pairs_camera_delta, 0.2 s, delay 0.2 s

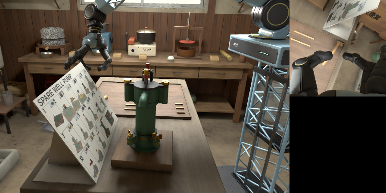R -241 -125 1135, 0 99 -11, -94 -4 -33, 28, tips 0 -27 158, 30 125 156, 0 24 160, -30 125 157. Base. Camera 1392, 2 -93 -37

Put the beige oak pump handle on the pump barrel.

position x=+0 y=+102 z=+40 rotation rx=-4.8 ry=+22.0 rz=+10.6 grip=+1 thumb thumb_x=+0 thumb_y=+0 thumb_z=+0 index index_x=+0 index_y=+0 index_z=+1 middle middle_x=+0 middle_y=+0 middle_z=+0
